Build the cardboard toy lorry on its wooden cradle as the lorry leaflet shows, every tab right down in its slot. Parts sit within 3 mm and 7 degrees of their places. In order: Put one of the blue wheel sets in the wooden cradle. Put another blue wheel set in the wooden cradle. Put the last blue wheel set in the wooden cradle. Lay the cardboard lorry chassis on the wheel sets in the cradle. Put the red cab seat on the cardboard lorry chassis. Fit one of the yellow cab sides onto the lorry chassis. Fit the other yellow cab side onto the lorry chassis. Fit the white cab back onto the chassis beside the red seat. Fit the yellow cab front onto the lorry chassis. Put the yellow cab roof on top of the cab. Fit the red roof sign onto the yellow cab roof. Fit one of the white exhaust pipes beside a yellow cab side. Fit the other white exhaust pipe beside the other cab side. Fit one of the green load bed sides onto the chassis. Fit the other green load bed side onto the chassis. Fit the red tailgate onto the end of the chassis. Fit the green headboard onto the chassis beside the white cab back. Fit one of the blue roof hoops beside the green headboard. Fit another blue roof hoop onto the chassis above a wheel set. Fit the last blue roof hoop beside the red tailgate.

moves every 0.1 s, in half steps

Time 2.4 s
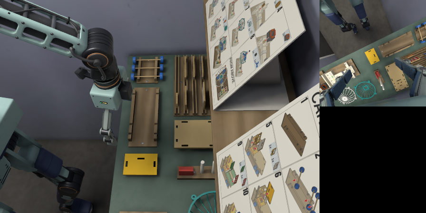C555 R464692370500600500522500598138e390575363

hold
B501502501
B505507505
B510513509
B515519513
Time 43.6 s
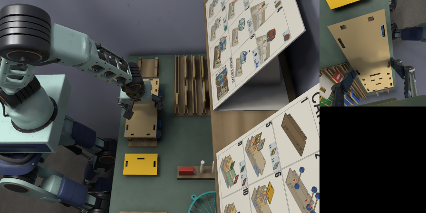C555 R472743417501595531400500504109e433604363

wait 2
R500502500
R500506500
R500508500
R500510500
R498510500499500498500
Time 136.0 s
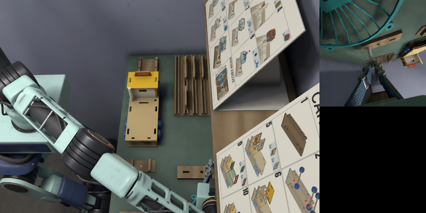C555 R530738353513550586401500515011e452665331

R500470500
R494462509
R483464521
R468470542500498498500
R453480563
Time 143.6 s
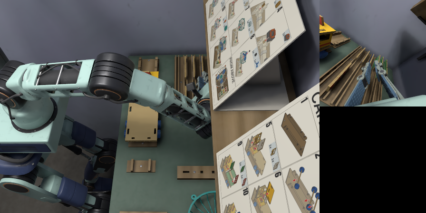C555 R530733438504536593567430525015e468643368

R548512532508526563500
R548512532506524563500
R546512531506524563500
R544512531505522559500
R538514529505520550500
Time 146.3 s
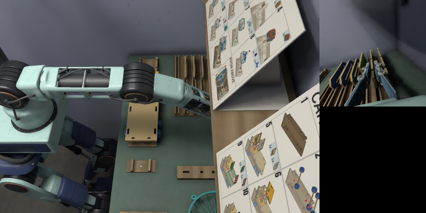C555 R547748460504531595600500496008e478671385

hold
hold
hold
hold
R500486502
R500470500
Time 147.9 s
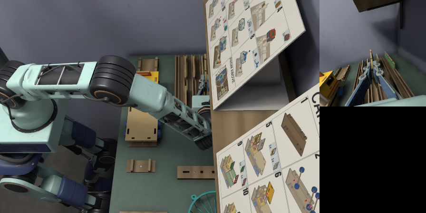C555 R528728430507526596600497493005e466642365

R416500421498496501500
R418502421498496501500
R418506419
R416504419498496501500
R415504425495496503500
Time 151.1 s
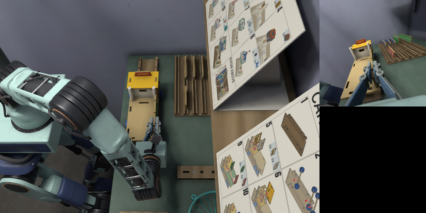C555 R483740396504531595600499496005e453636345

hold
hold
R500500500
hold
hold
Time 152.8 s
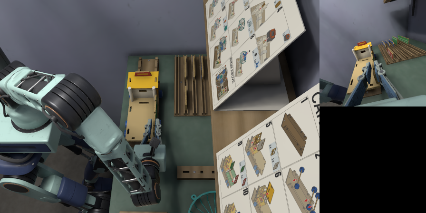C555 R483734390504531595600499496013e450632344

R528462511
R550470540
R568480561502500500500
R582496570
R590512572502500500500
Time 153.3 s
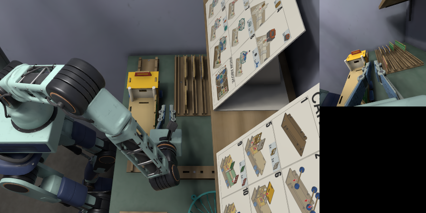C555 R498727401503531595600500496013e454630352

R596520574
R595522576
R595520577
R593518577
R595520577
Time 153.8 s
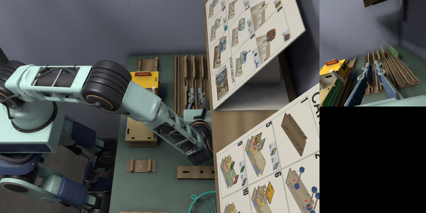C555 R523732422502530595600501498013e466644362

R593524575502502500500
R593524575500502500500
R594522579
R586512580493504496500
R575508573488506497500
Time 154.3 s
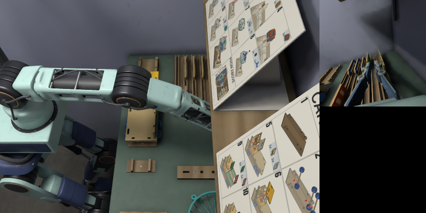C555 R548737442501531595600501498013e476663377

R552510559488506497500
R527518541492504498500
R513516524
R507510512
R503504503
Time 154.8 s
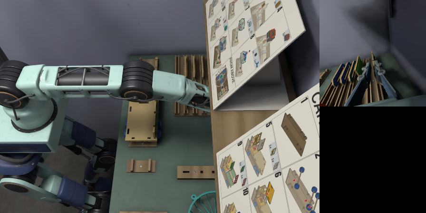C555 R555740453504537593600500496013e477669385

hold
R500500500
hold
hold
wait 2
R500512510
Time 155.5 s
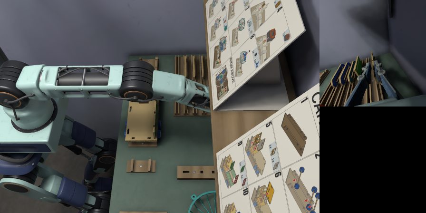C555 R556740453504537593600500496013e477669385

R499524520
R500530525
R501526523
R501524521
R500518516
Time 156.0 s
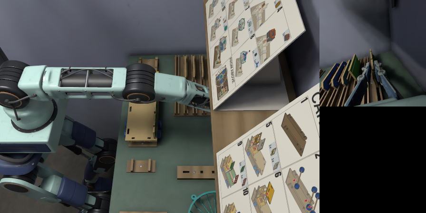C555 R556747459504537593600500496013e478676388

R500510508498500500500
hold
hold
R500500498500500500487
hold
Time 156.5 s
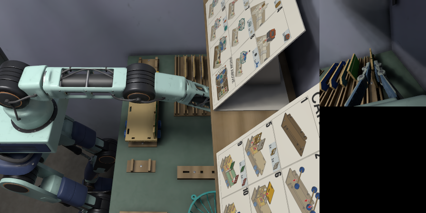C555 R556748460504537593600500496009e478676389

R500500500
hold
hold
hold
R500486500
R500470500
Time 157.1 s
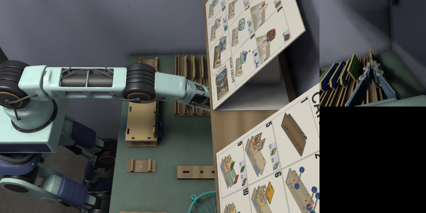C555 R556747460504537593600500496005e478675389

R495456495502500500500
R487454485506500499500
R468456462511500498500
R448458441515500499500e486438445
R432460431515500499500e481436440
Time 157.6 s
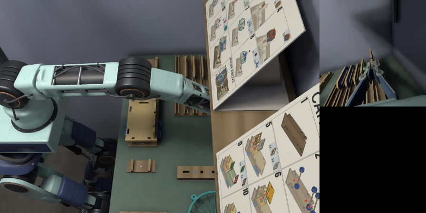C555 R549735452506531595600499494005e476660380

R422464429513498499500e474438436
R416464429508496500500e468436443
R413464431e464432453
R411466434e460432458
R408468436e458436461
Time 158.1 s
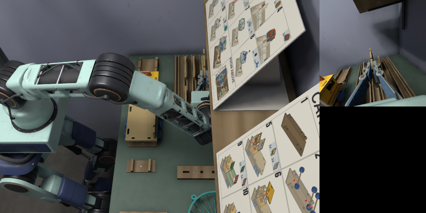C555 R527726434506525597600498494005e466641366

R406472435e455440465
R404476437
R406478437500496502500
R405480433
R409484432
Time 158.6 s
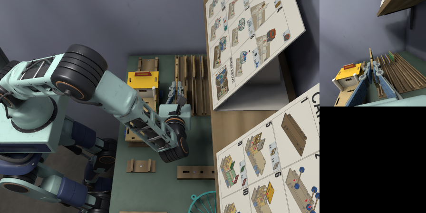C555 R501719416506526596600499495005e453626357

R408488429498498501500
R408496427496498501500
R407504431494496501500
R406520443491496502500
R409534458491498502500
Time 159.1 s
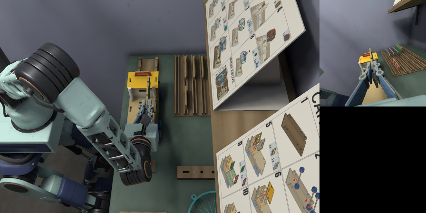C555 R476719399505531595600499495005e441618350

R415550476491498502500
R423560486489496502500
R450554495
R475544500494498501500
R490528500
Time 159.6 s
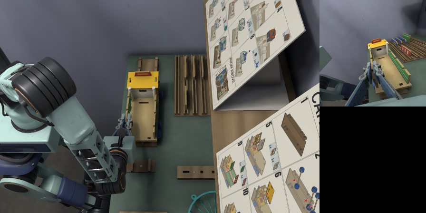C555 R460733396504537593600499496005e441622345

R496514501
R498506500
hold
hold
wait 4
R500502502
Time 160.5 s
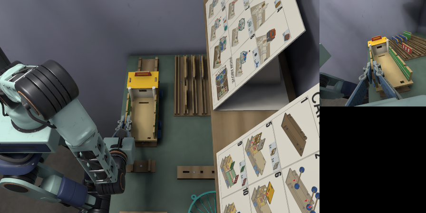C555 R459735396504538593600499496005e441623344

R501504506
R500506510
R500508508
R501508504
R501510502
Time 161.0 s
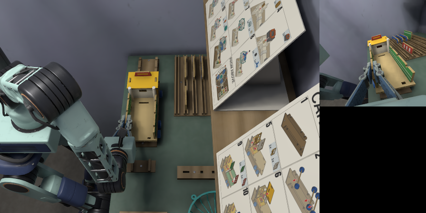C555 R459737397504538593600499496005e442624344

R500512502
R500512500
R500510498
R500510500
R500508500
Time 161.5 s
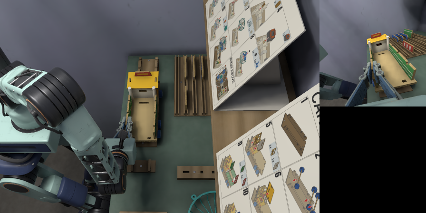C555 R459740397504537593600499496005e444627343

R500506500
R500506500
hold
hold
R500500500
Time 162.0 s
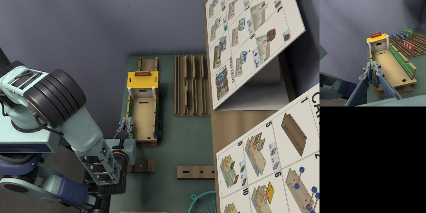C555 R459740397504537593600499496005e444627342

hold
hold
hold
R500500500
hold
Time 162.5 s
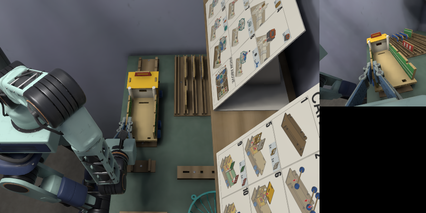C555 R459740397504538593600499496005e444627343

hold
hold
R500500500500500500510
R500500500500500500507
hold
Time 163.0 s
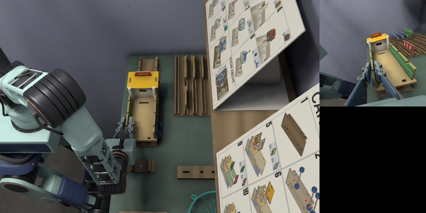C555 R459740397504538593600499496013e444627343

hold
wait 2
R500490490
R499480479
R499468469498500500500
R499460467496500499500
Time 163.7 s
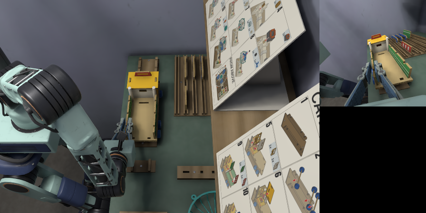C555 R459736393504538592600499496013e441624343

R506460481492500500500
R518464502485500503500
R533470524475500502500
R546476539467500503503
R559486547462500504500
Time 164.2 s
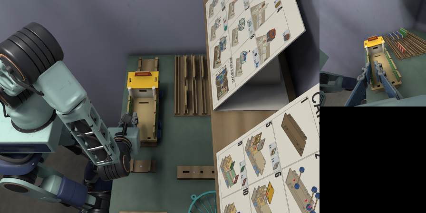C555 R466727395503555583600500496013e435608359

R565498548460500503504
R573502550457500500500
R570504551457500500500
R570506551457500500500
R570508553457500500500
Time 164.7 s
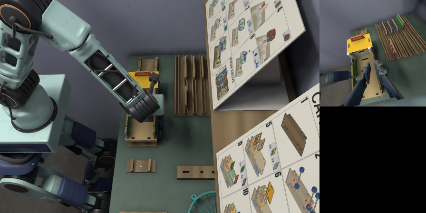C555 R485727409501583556600501497017e432599382

R569510555457500500500
R569514555457502500500
R571518556457502498500
R567522555459500499500
R562526549461500499500
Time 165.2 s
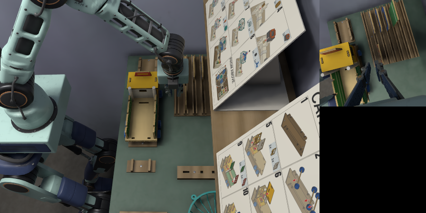C555 R504731424500598520600500497017e439603405

R552528541467502501500
R534532529478502499500
R518534512486500499500
R506524501
R504514501498500500500
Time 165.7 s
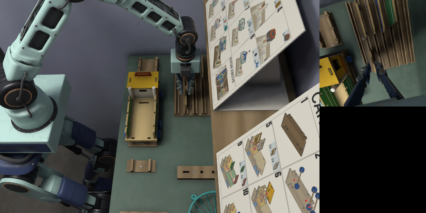C555 R512739431500600501600500496017e446612420

hold
hold
hold
R500500500
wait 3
R500512500
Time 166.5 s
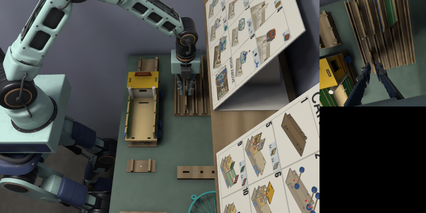C555 R512739431500600501600500496017e446613420

R500522500
R500528500498500500500
R500526500
R500522500
R500516500
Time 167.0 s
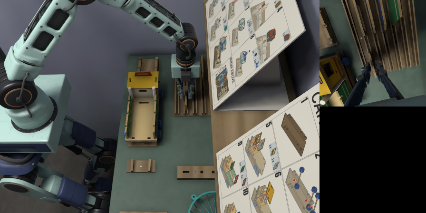C555 R512746431500600500600500496017e449616422

R500510500
hold
hold
R500500500500500500482
hold
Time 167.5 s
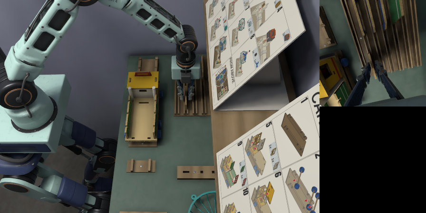C555 R512747431500600500600500496016e449616422

hold
hold
hold
hold
R500484500
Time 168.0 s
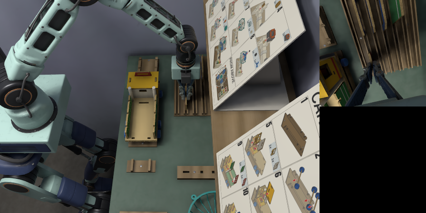C555 R512747431500600500600500496005e449617422

R498466500
R494450492500492500500
R488444483501482502500
R473444465501464502500
R457448447501448504500
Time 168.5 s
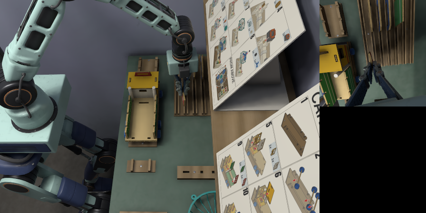C555 R508733426500600500599500516005e442608416

R447450436501438504500
R446450432503434505500
R444456434503432507500
R442462433503432507500
R438472432503432505500
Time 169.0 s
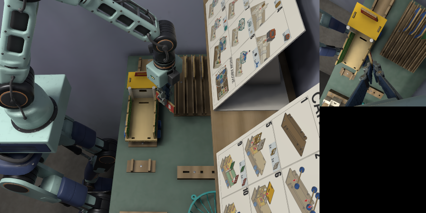C555 R492721407496600501570502571005e429596401

R436480432503432505500
R433490433503430505500
R432498437501434504500
R437506442501440502500
R450510451503450503500
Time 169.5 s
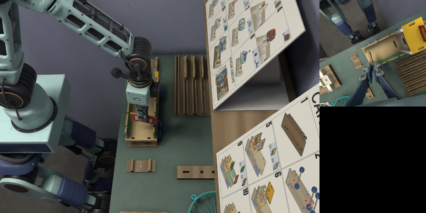C555 R475720391493600501518500598005e416590393

R468520468501466504500
R483528484500482502500
R493524494500492502500
R497512497500496500500
hold
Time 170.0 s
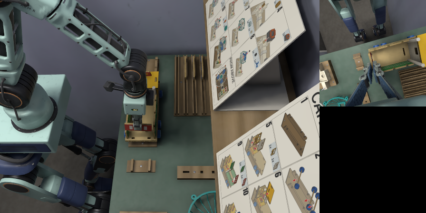C555 R471725387492600500504500600005e417591392

R500502500
hold
hold
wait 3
R500502500
R500506500502500500500
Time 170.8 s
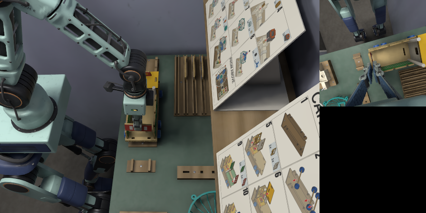C555 R471726387492600501504500600005e417591391

R502510499
R504510499
R504510501
R502510500
R500510500
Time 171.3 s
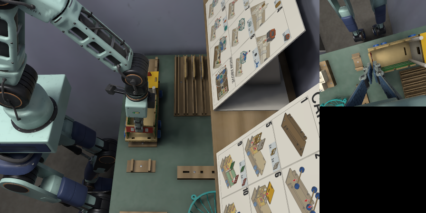C555 R472728387491600501504499600005e420592391

R500508500
R500506500499500498500
R498504500499500496500
R496502499501500496500
R498504500501500496500
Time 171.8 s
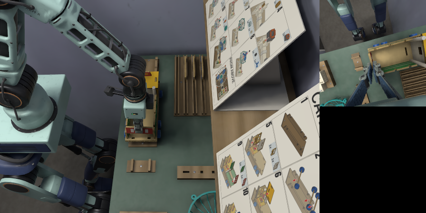C555 R471730387494600501504499600005e420592391

R498504500499500496500
R498504501499500496500
R498504501501500496500
R498504500501500496500
R498504500499500496500
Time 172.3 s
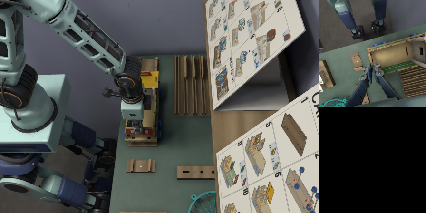C555 R471731387498600501504499600005e419592391

R498504501499500496500
R498506500
R500508500500500498500
R500510500
R500510500
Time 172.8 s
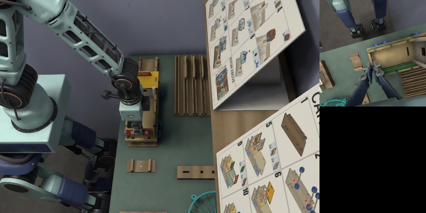C555 R471733387500600501504499600005e419592391

R500512500
R500512500
R500510500
R500510500
R500510500
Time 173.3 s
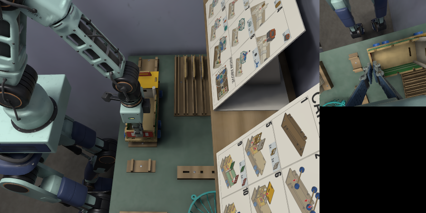C555 R471736387500600501504499600005e422593391

R500512500
R500510500
R500510500
R500508500
R500508500
